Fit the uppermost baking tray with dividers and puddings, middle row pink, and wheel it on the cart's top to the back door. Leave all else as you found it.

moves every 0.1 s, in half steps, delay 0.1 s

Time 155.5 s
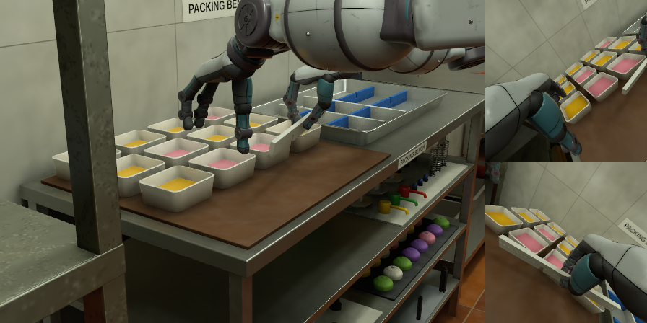C519 R532590585480597512411476539004t522545652i530570654m506570654e646557657 L490577516490599510568514428111t521508653i530377655m505376654e583511402

R546502601501476494500e596470586
R545500602499474493500e596466579
R546500601498474495500e597462573
R545500602498476495500e596460564
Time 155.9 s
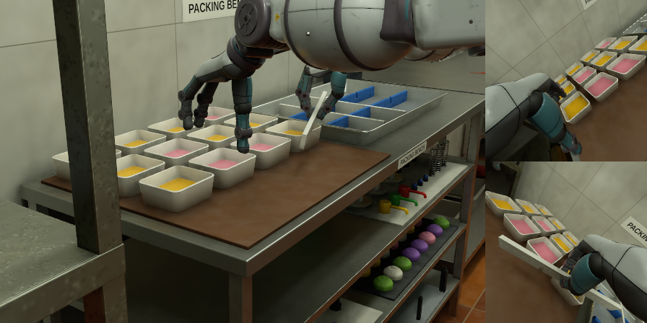C519 R543590609482598509404480519004t522545652i530570654m506570654e666551676 L489577516490599510568514428111t521508653i530377655m505376654e583511402

R545498602501476494500e592456555
R546500601501476494500e589454550
R546504599499476493500e586454542
R543500602498476495500e581452535
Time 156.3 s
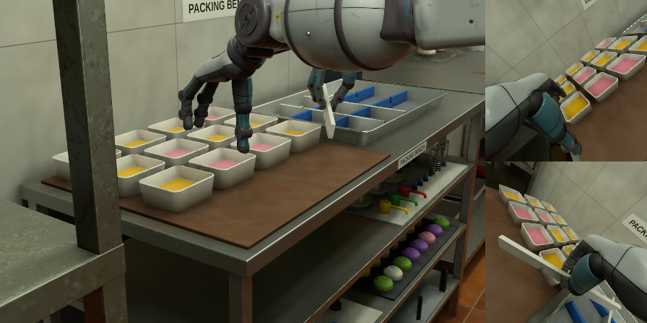C519 R553590631484599506401484501004t522545652i530570654m506570654e686542688 L490577516490599510568514428111t521508653i530377655m505376654e583511402

R542496604500476496500e574450530
R546502601501474494500e568456525
R546502601499474493500e561460520
R544498600498476495500e553466514
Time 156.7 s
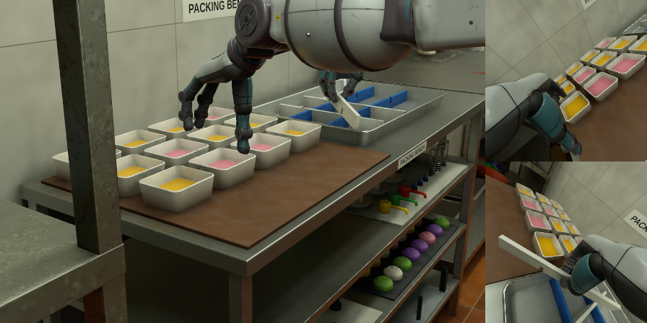C519 R563590653487599504402488482004t522545652i530570654m506570654e703532695 L490577516490599510568514428111t521508653i530377655m505376654e583511402

R544500600500476496500
R546502601501476494500
R546500601501476494500
R544498600501476494500
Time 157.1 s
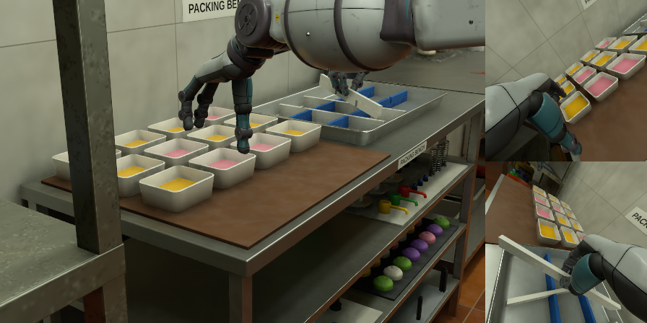C519 R571590672489599502406490467004t522545652i530570654m506570654e714527697 L490577516490599510568514428111t521508653i530377655m505376654e583511402

R544500600501476494500
R543500597501474494500e502498501
R543500597501474494500e496494500
R544498600501476494500e487496501
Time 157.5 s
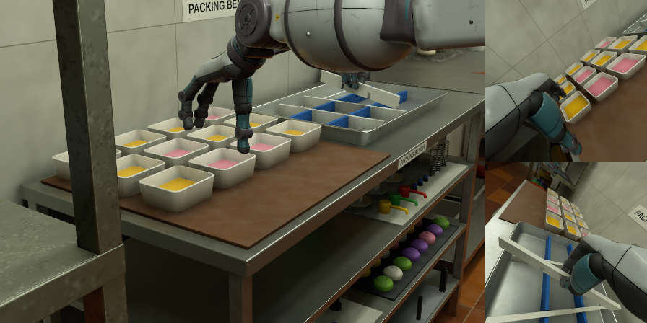C519 R582590696493600501415494448004t522545652i530570654m506570654e717527698 L490577516490599510568514428111t521508653i530377655m505376654e583511402

R544500600501476494500e478498499
R544500598501476494500e470498500
R542498599503476493500e461496498
R544500600503476493500e451494498
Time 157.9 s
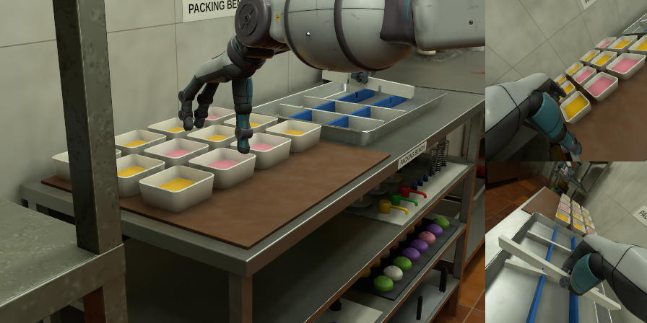C519 R592590718496600499426496433004t522545652i530570654m506570654e714527697 L490577516490599510568514428111t521508653i530377655m505376654e583511402

R543500597501474492500e436490496
R540500589503478493500e433488495
R522500553502486495500e454492495
Re481494498
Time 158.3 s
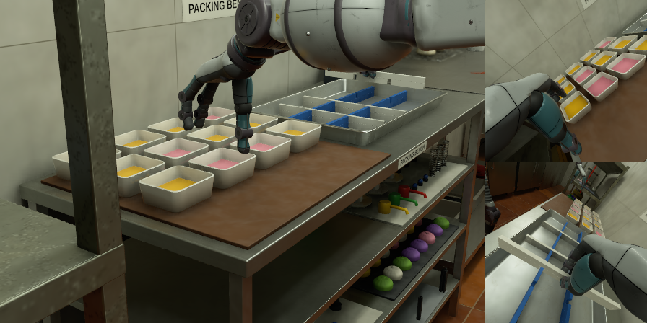C519 R602590739499600499439499421004t522545652i530570654m506570654e702525696 L490577516490599510568514428111t521508653i530377655m505376654e583511402

hold
hold
hold
hold
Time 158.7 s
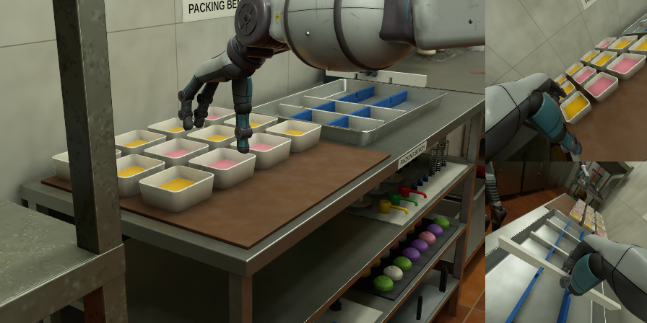C519 R603589741500600500441500420004t522545652i530570654m506570654e700525696 L490577516490599510568514428111t521508653i530377655m505376654e583511402

R500502500
R500502500
hold
hold
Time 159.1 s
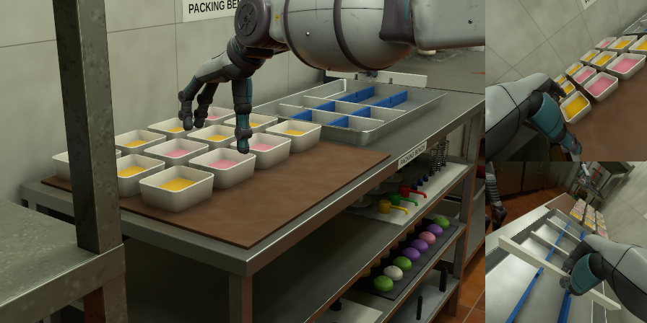C519 R603590741500600500440501420004t522545652i530570654m506570654e700525696 L489577516490599510568514428111t521508653i530377655m505376654e583511402

R500502500
R499524502
R500548504
R499558506
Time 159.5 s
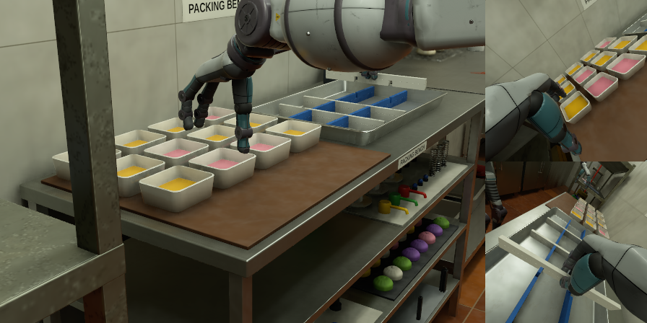C519 R603594741500600500441501420004t522545652i530570654m506570654e699526696 L490577515490599510568514428111t521508653i530377655m505376654e583511402

R499552506
R499530502
R501508498
hold
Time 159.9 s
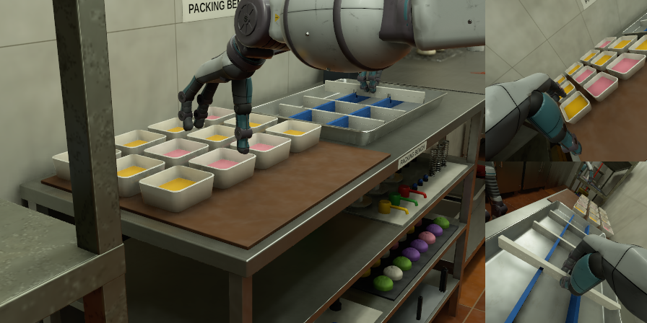C519 R602603742501600500441500420004t522545652i530570654m506570654e696531694 L489577516490599510568514428111t521508653i530377655m505376654e583511402

hold
hold
hold
hold
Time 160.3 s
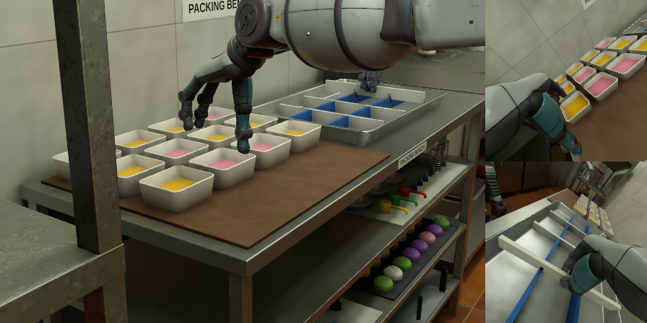C519 R603603742501600500440501420004t522545652i530570654m506570654e696531694 L490577515490599510568514428111t521508653i530377655m505376654e583511402

hold
hold
hold
R500498500
R500496500
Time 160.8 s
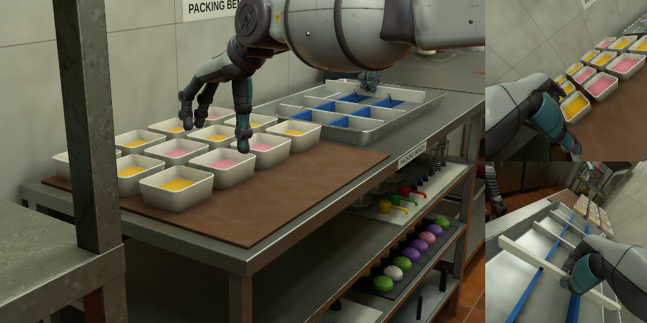C519 R603603742501600500440501420004t522545652i530570654m506570654e696531694 L490577516490599510568514428111t521508653i530377655m505376654e583511402

hold
hold
hold
R498508499
R496518498
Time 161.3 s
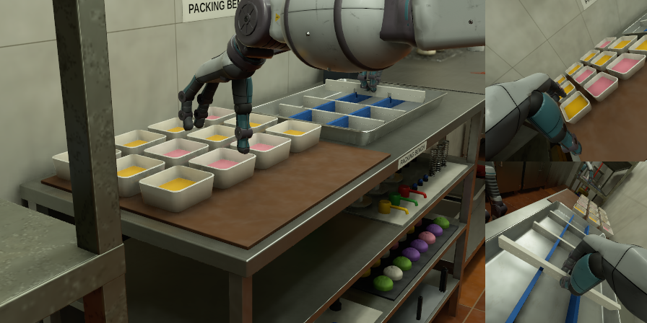C519 R603602742500600500440501420004t522545652i530570654m506570654e696530694 L490577516490599510568514428111t521508653i530377655m505376654e583511402

R496522498498500499500
R498520499
R498518499
R500518500
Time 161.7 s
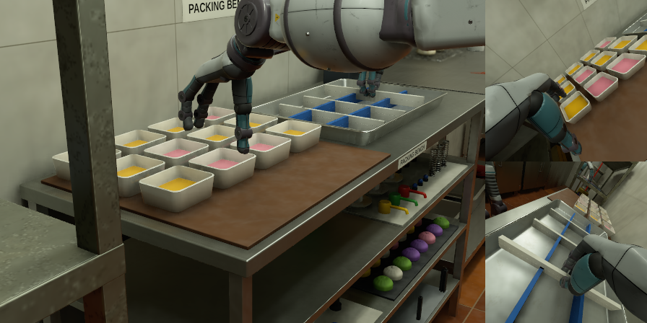C519 R602607742501600500440500420004t522545652i530570654m506570654e694533693 L489577516490599510568514428111t521508653i530377655m505376654e583511402

R501518498
R501518498
R500512500
hold
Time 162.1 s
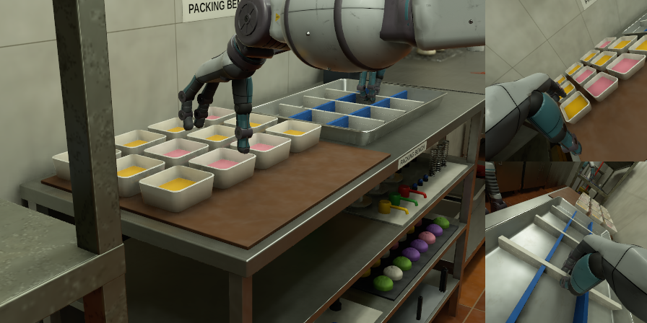C519 R602611742501600500440500420004t522545652i530570654m506570654e693534693 L490577516490599510568514428111t521508653i530377655m505376654e583511402

hold
hold
R500500500
hold
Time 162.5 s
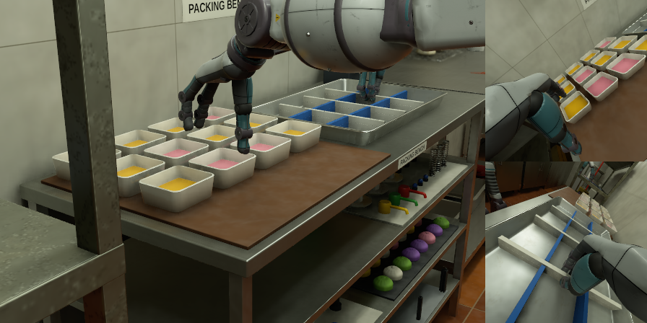C519 R602611742501600500440500420004t522545652i530570654m506570654e693534692 L490577515490599510568514428111t521508653i530377655m505376654e583511402

hold
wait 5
Rt501517494i500487495 L502500501
Rt500508498i500494498m500497499 L506504507500498500500
Rt500499500i499500500m500501500 L512508512498498499500
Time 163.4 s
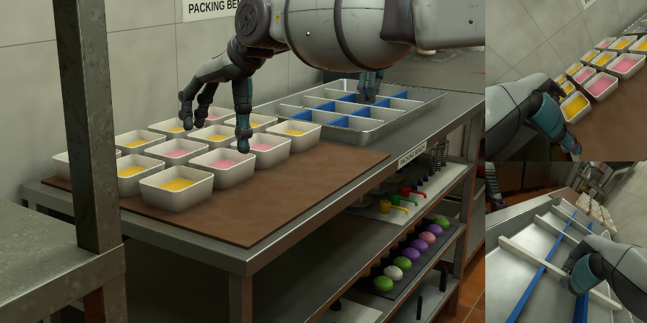C519 R602611742501600500440500420004t522545652i530570654m506570654e693534693 L490577516490599510568514428111t521508653i530377655m505376654e583511402

Ri499501500 L517510516498498499500
Ri500501500 L516510518498496499500
Rt500500499m500501500 L517510516499496497500
Rt500499500i500501500m500502500 L515510515
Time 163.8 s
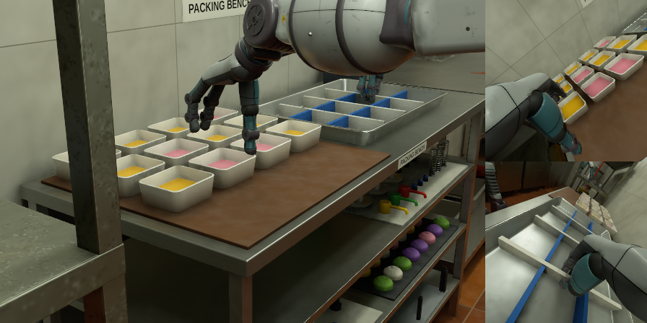C519 R602610742501600500440500420008t521543653i529571655m506571654e693534693 L493579519491599509570513429111t521508653i530377655m505376654e582513403

Rt500495500i500506500m500507500 L515508515498498499500
R500492500t500489500i500512499m500510500 L517510516498496499500
R498458499t500487501i500513500m500512501 L516510518499496497500
R497422497t500487500i500512500m500511500 L515510515
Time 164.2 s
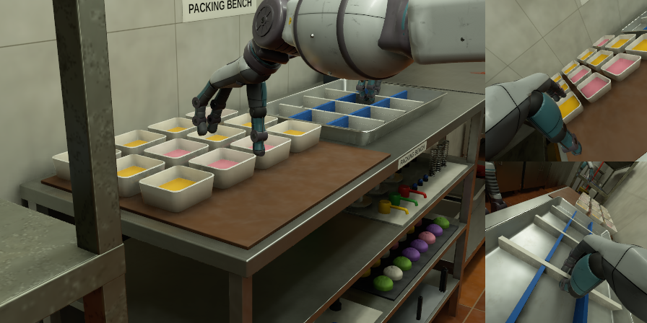C519 R602610741501600500440500420019t521538652i530577654m506578654e693534693 L497581522492599508571511431111t521508653i530377655m505376654e581516404

R490416483500506500500t500489500i500511500m500511500 L516508514498498499500
R479434463500514500500t500489500i500511500m500511500 L518510514498496499500
R467466442500522500500t500489500i500511500m500512500e550488511 L517512516499496497500
R454486425500530500500t500488500i500511500m500511500e549494508 L516510518
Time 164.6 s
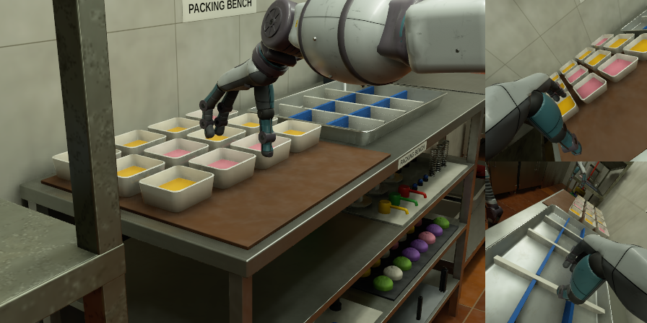C519 R600594738501600500436501423048t521523653i530592654m506592654e700529695 L500583526493600507573510432111t521508653i530377655m505376654e581519405

R446498413499534502500t500488500i500511500m500511500e543502506 L516510518498498499500
R443500410499536502500t500488500i500511500m500511500e536504503 L517510516498496499500
R444502408499536502500t500489500i500511500m500511500e525502502 L515510515498496499500
R442500407500536504500t500489500i500511500m500511500e517498501 L515508515498496499500
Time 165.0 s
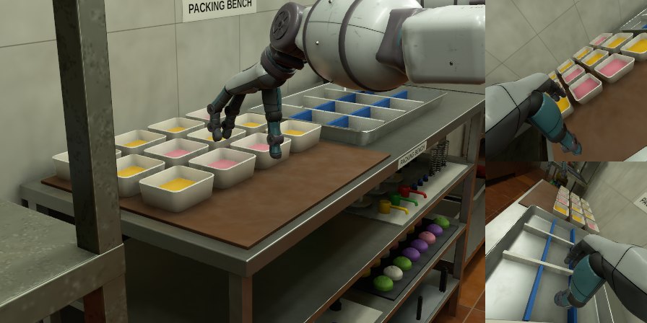C519 R589593720502600500420502441077t521509653i530606654m506606654e709528697 L504585529494600506575508434111t521508653i530377655m505376654e580523406

R444502408500536504500t500489500i500511500m500511500e508496501 L517510516499498497500
R444504408499536502500t500489500i500510500m500511500e496496500 L517510516499498497500
R442504407499536502500t501494500e485496500 L515512515498496499500
R442502409500536504500i500503500e477496499 L514508517498496499500
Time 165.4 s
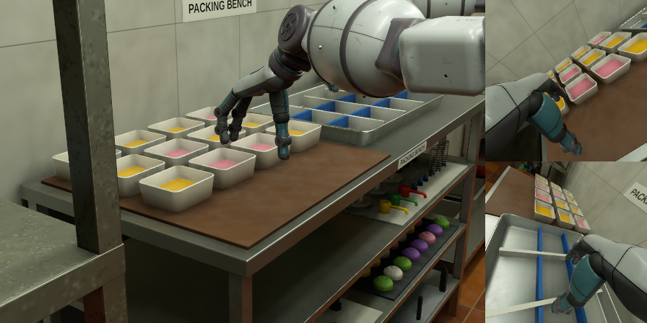C519 R577593700502600500407501464105t521495653i530621654m505620655e710527697 L508587533495600504576506435111t521508653i530377655m505376654e579527408

R442500409501536503500 L516508518
R444502408499536502500 L517510516499498497500
R443502410501536503500 L515510515499496497500
R442502409501536503500 L515510515
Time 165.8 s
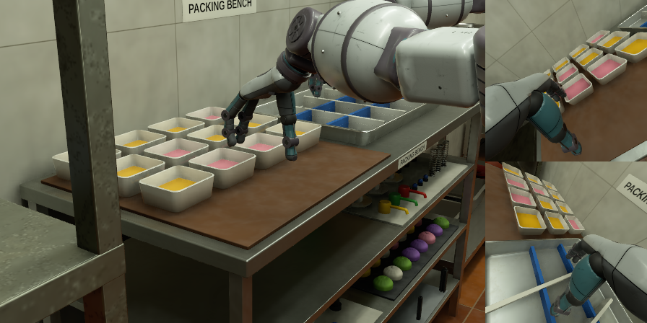C519 R565593680501600499400501491111t522492653i530624654m505624654e703527696 L511589536496600503578505437111t521508653i530377655m505376654e578531411

R442500409501536503500e429514482 L515510515498498499500
R443502410502536501500e423516477 L517510516498496499500
R444502408502536501500e415522469 L517510516
R442502407502536501500e409526463 L515510515498498499500
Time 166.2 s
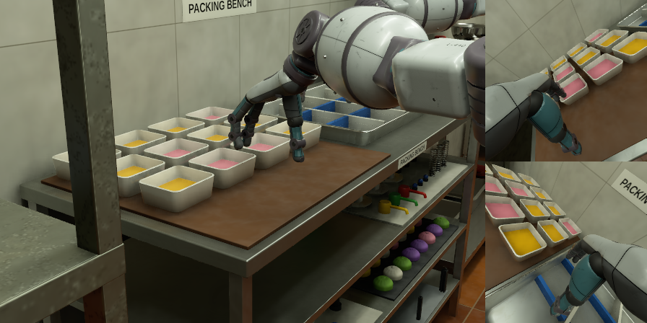C519 R553593660500600499402500518111t522492653i530624654m505624654e688530692 L515591540497600502579503439111t521508653i530377655m505376654e577536413

R442500407502536501500e404524456 L517510516499496497500
R443502410502536501500e401522448 L517510516
R443502410502536501500e399520441 L515510515498498499500
R448502414500534500500e405518439 L515508515498498499500
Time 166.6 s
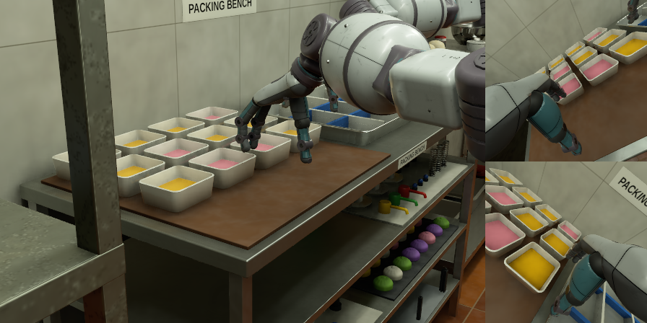C519 R542593643499600500409500541111t522492653i530624654m505624654e668535683 L518593543498600501581502441111t521508653i530377655m505376654e576540416

R468504444500522500500 L511506509
hold
hold
L501498503
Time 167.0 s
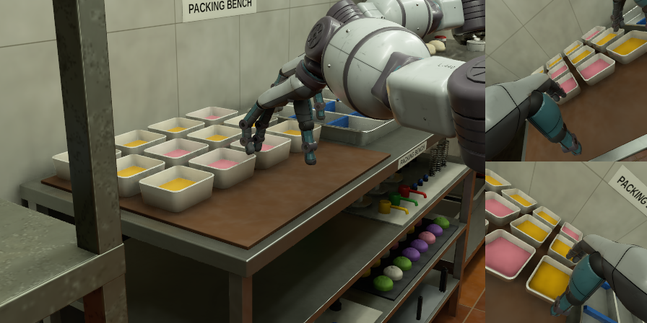C519 R533594628499600500419499559111t522492653i530624654m505624654e655538674 L520595545499600501581501442111t521508653i530377655m505376654e576543418

hold
hold
R496502498
R496502498
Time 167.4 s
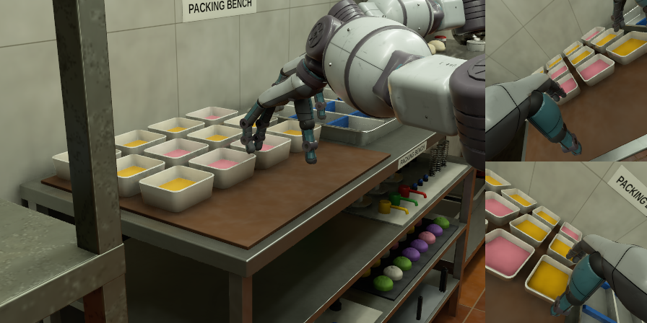C519 R533594628499600500419499558111t522492653i530624654m505624654e655538674 L520595545499600500581501442111t521508653i530377655m505376654e576543418

L500498500
hold
hold
hold
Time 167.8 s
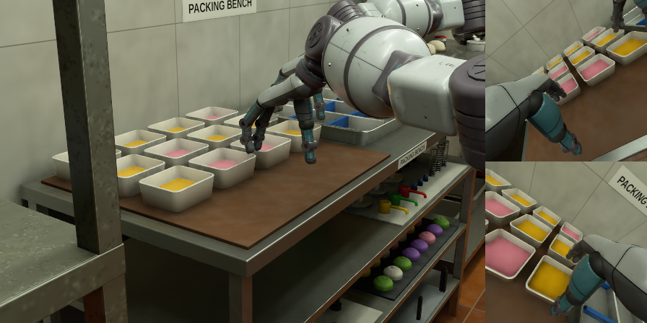C519 R533594628499600500419499558111t522492653i530624654m505624654e654538674 L520595545499600501581501442111t521508653i530377655m505376654e576543418

B504500500
B515500500
B531501499
B545501499
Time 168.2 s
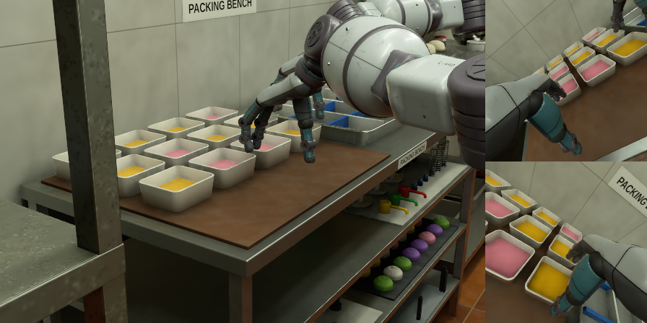C519 R532594629499600500419499558111t522492653i530624654m505624654e652538675 L520594545499600501581502442111t521508653i530377655m505376654e574543419

B553501499
B556501499
B552501499
B542500499
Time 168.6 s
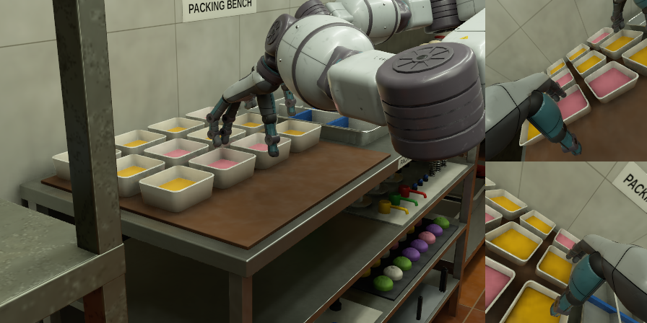C519 R515595641499600500419499558111t522492653i530624654m505624654e635538687 L503595557499600501581501441111t521508653i530377655m505376654e555543432

B528500500
B512500500
hold
hold
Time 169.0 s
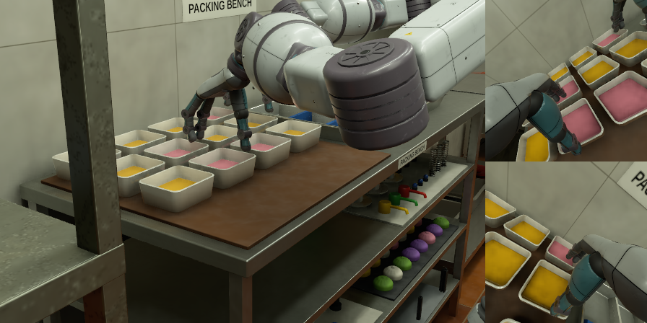C519 R501595651500600499419500559111t522492653i530624654m505624654e624538695 L488595568499600500581501441111t521508653i530377655m505376654e544543440

hold
hold
hold
hold
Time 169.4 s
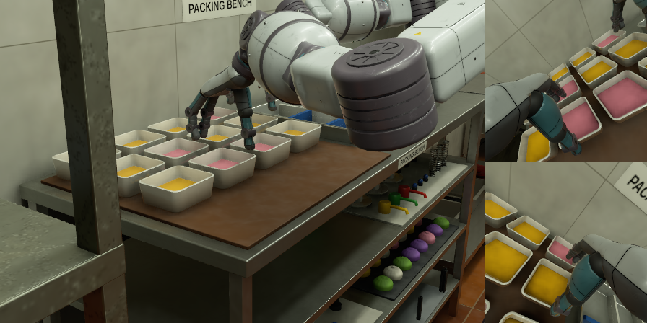C519 R503594649499600500419499559111t522492653i530624654m505624654e625538695 L490594566499600501581501441111t521508653i530377655m505376654e545543439

hold
hold
hold
R471496520 L500496500
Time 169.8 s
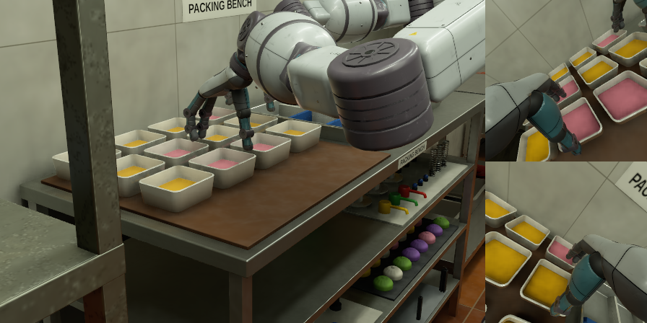C519 R503594650499600500419499559111t522492653i530624654m505624654e624538695 L490594567499600501581501441111t521508653i530377655m505376654e544543439

R441496540 L500496500
R428498549e463486480 L499498497
R428506549501500498500e462486477 L500506496
R428508549e460492472 L502512496
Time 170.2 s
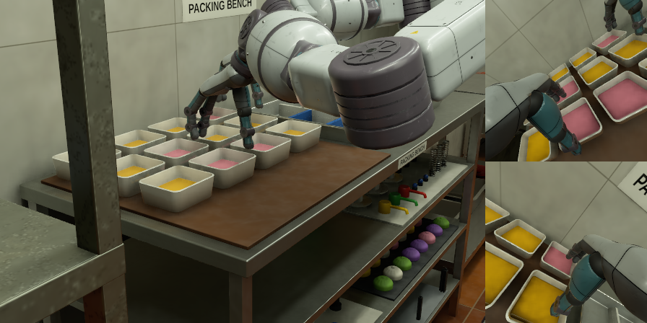C519 R493593657500600500419500559111t522492653i530624654m505624654e619537692 L490594566499600500581501441111t521508653i530377655m505376654e544542439

R434512545e463496469 L502516496500498500500
R460510531 L501512498
hold
R499500502
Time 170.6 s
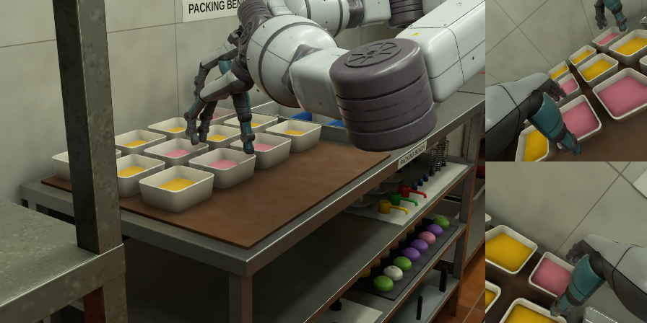C519 R480595665501600500419501559111t522492653i530624654m505624654e612535686 L490596566499600501581501442111t521508653i530377655m505376654e545543439

R501500498501500503500
hold
R500502500
hold
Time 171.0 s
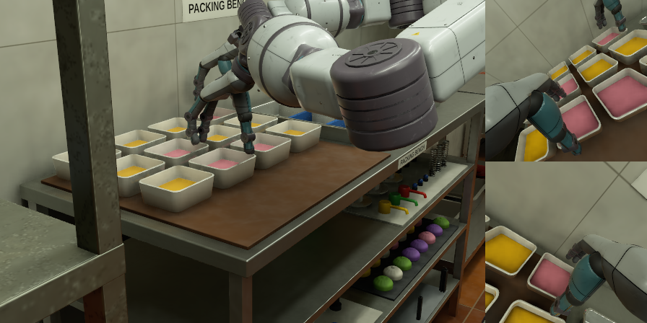C519 R480595665499600500419499559111t522492653i530624654m505624654e612535686 L490596566499600500581501442111t521508653i530377655m505376654e545543439

hold
hold
hold
R502498501
R502498501 L502498501
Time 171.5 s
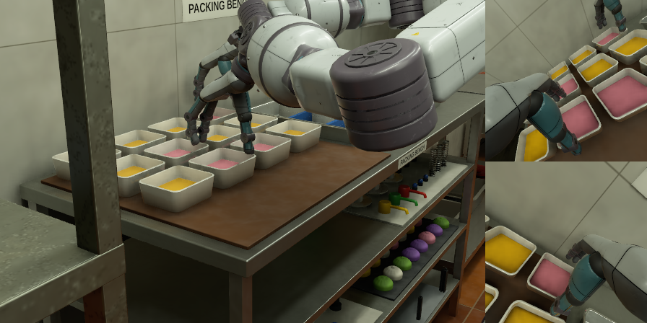C519 R480596666499600500419499559111t522492653i530624654m505624654e612535686 L490596566499600500581501442111t521508653i530377655m505376654e545543439

hold
hold
hold
R485512494500498500500 L499514502501502498500
R472526490 L499528502499502497500
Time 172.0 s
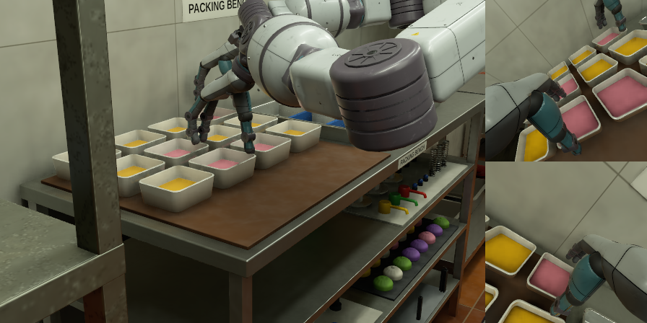C519 R480595666499600500419499559111t522492653i530624654m505624654e612535686 L490596566499600500581501442111t521508653i530377655m505376654e545543439

R478534490 L500534500
R491530496 L497530501
R500524500 L499524502
R504520502500498500500 L502520501
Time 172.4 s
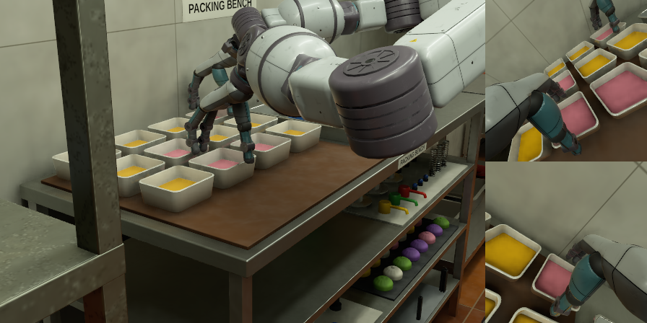C519 R476601664500600500418500558111t522492653i530624654m505624654e609538682 L490603566500600500581500441111t521508653i530377655m505376654e545545439

R502512501
L500504500
hold
hold
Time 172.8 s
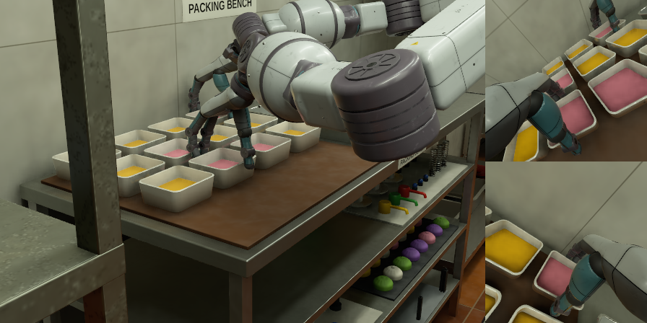C519 R476604664500600500418500557111t522492653i530624654m505624654e609540682 L490605566500600500581500441111t521508653i530377655m505376654e546547440

Rt500503500i500498500m500498500 Lt500499500i500501500m501502500
Rt500506500i500494500m500495500 Lt500496500i500504500m501505500
Rt499506500 Lt500496500i500504500m500505500
Rt499506500i500495500m500495500 Lt500496500i500499500m500505500
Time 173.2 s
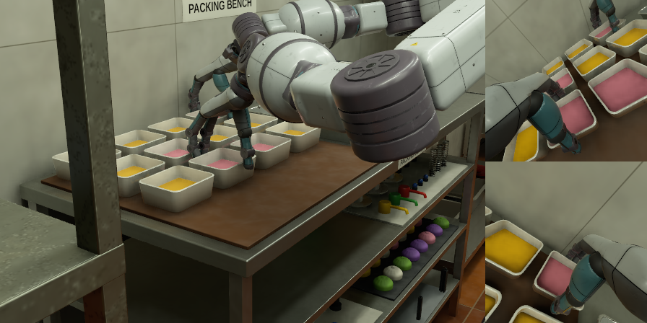C519 R476604664500600500418500557103t522496653i530620654m506621654e609540682 L490605566500600500581500441106t521505654i530379655m506379654e546547440

Rt499501500i500501500m500495500 Lt500496500m500499500
Rt500508501i500495501m500498500 Lt500501500i499500500m500501500
Rt501521501i500487501m500495500 Lt500489501i499510501m500505500
Rt501534500i500478501m500490500 Lt501476502i499518502m500510501
Rt502538499i499476501m500488500 Lt501465500i500523501m500513500
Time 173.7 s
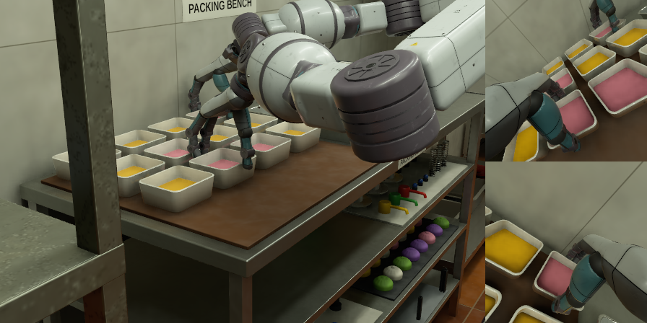C519 R476604664500600500418500557100t521498653i530618655m506619654e609540682 L490605566500600500581500441102t521502654i529380655m506380654e546547440

R500498500t502538499i499475501m500487500
R500492500 L501494498t501466499m500513499
R500470500 L501470498
R502446501e501470513 L502444501
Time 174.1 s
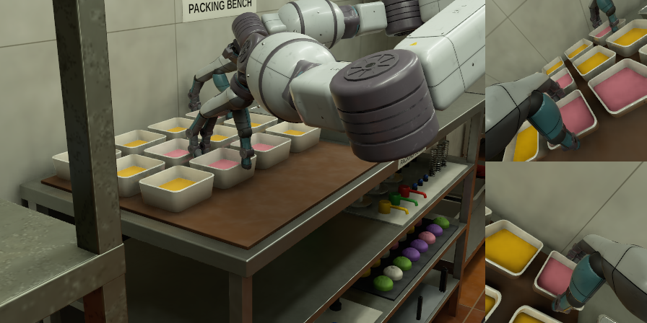C519 R476604664500600500418500557098t522499653i530617654m505618654e609540682 L490605566500600500581500441098t521501654i530382655m506382654e546546440

R509428504e505460519 L506428507t501466500m500512500
R519430506e512468523 L513428515
R532440516e526476531 L518436528
R545452526e540480539 L523450543
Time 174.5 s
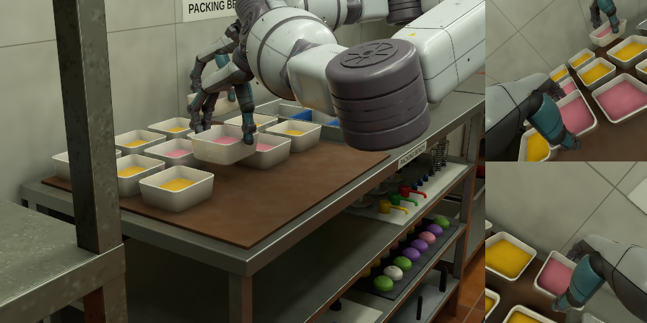C519 R478589665499600501418499557098t522499653i530617654m505618654e611533686 L491590568500600500581500441098t521501654i530382655m506382654e544543440

R561470535500502500500e554488547 L532468557
R576484542e566496553 L538482569
R587496547e578500556 L543494576
R592500549e586500553 L547500582
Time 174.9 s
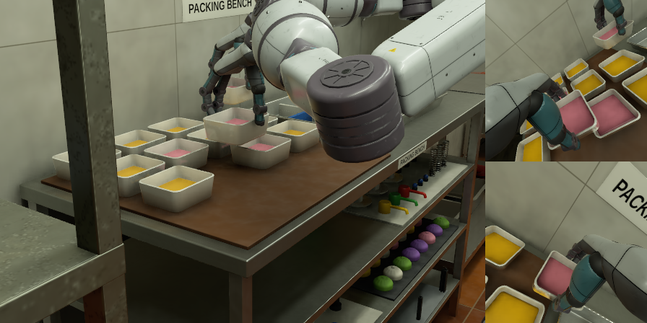C519 R492584673499600501419498558098t522499653i530617654m505618655e622531696 L498585581500600500581500441098t521501654i530382655m506382654e539550451

R594502550e589500550 L548504584
R594502550e591500546 L548504584
R594506550499502497500e592500540 L549506583500502500500
R594504550e593496536 L546502584
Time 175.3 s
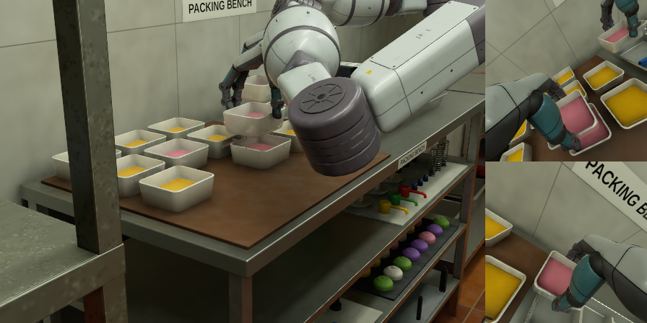C519 R510585683499600501418498558098t522499653i530617654m505618655e642531707 L507586597500600500581500441098t521501654i530382655m506382654e535562470

R592500549e595492533 L546500584
R594502550e596492529 L549502583
R594500550e598488525 L549500583
R594500550e598486521 L547500582
